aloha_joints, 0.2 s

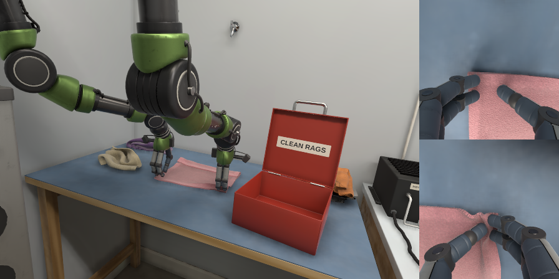R joints 1 2 74 15 -37 156, 520 -213 20, 0 0 -100, -97 -23 0, 0, tips 0 -11 146, 12 6 147, -12 6 147. L joints -30 7 69 -29 -45 -132, 502 24 27, -1 0 -100, 100 6 -1, 22, tips 0 19 143, 12 -20 145, -12 -19 145. Torso joints 798. Base. Camera -257 -481 397, 89 38 -25, 41 -91 7
[-0.517, 0.117, 1.207, -0.511, -0.782, -2.302, 0.17, 0.000, 0.019, 0.143, 0.012, -0.020, 0.145, -0.012, -0.019, 0.145, 0.022, 0.027, 1.289, 0.270, -0.650, 2.730, 0.00, 0.000, -0.011, 0.146, 0.012, 0.006, 0.147, -0.012, 0.006, 0.147, 0.798, 0.000, 0.000, 0.000]

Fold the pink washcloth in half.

[-0.529, 0.116, 1.194, -0.524, -0.776, -2.278, 0.20, 0.000, 0.023, 0.145, 0.012, -0.022, 0.146, -0.012, -0.022, 0.146, 0.022, 0.028, 1.284, 0.271, -0.649, 2.729, 0.00, 0.000, 0.016, 0.130, 0.012, -0.015, 0.136, -0.012, -0.016, 0.135, 0.798, 0.000, 0.000, 0.000]
